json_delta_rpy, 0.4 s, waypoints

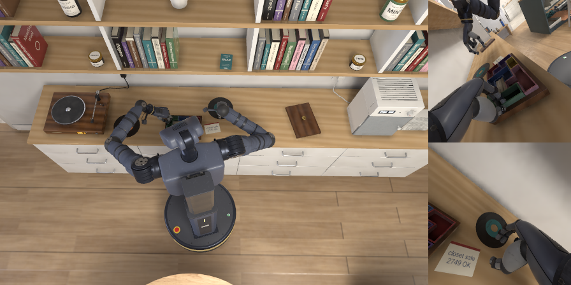R 436 -269 119, -6 2 -100, 95 -30 -6, 40, tips 15 19 124, 23 75 125, 7 74 126, -10 40 66, -22 39 59. L 518 66 47, -3 -16 -99, 26 95 -16, 0, tips 15 -40 124, 23 -53 125, 7 -54 125, -10 -43 56, -22 -42 51. Base. Camera -514 47 1829, 41 -12 -91, -28 -96 0

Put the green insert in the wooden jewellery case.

{"right": {"position": {"x": 0.0, "y": -0.1, "z": 0.0}, "thumb": {"thumb_x": 0.1, "thumb_y": -0.2, "thumb_z": 0.0}, "index": {"index_x": 0.0, "index_y": -0.2, "index_z": 0.4}, "middle": {"middle_x": 0.0, "middle_y": -0.1, "middle_z": 0.0}, "little": {"little_x": 0.2, "little_y": 0.0, "little_z": 0.1}}, "left": {"position": {"x": -0.5, "y": -0.5, "z": -2.3}, "grip": 0.02, "thumb": {"thumb_x": -0.2, "thumb_y": 2.6, "thumb_z": 0.3}, "index": {"index_x": 0.4, "index_y": -2.2, "index_z": 0.2}, "middle": {"middle_x": -0.1, "middle_y": -2.1, "middle_z": 0.0}, "ring": {"ring_x": -0.1, "ring_y": -0.2, "ring_z": -0.1}, "little": {"little_x": 0.4, "little_y": -0.1, "little_z": 0.0}}}
